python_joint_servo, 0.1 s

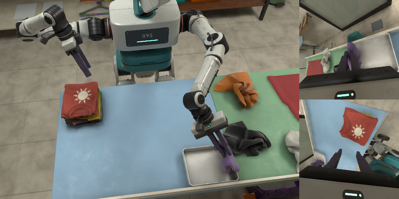R joints 145 79 -96 120 -53 101 -45, 320 -280 241, 25 30 -92, -95 -9 -29, 60. L joints 110 7 -117 47 -101 79 -148, 729 230 135, 49 47 -74, 2 -85 -53, 11. Torso joints 211. Base. Camera 1165 -114 1115, -60 7 -80, 13 99 -1
right.servo_j([2.530, 1.375, -1.669, 2.098, -0.923, 1.763, -0.786])
right.gripper.move(0.060)
left.servo_j([1.921, 0.127, -2.050, 0.820, -1.762, 1.384, -2.585])
left.gripper.move(0.011)
torso.move(0.211)
base.move(0.000, 0.000, 0.000)

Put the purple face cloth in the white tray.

left.servo_j([1.907, 0.089, -2.047, 0.799, -1.762, 1.388, -2.573])
left.gripper.move(0.006)
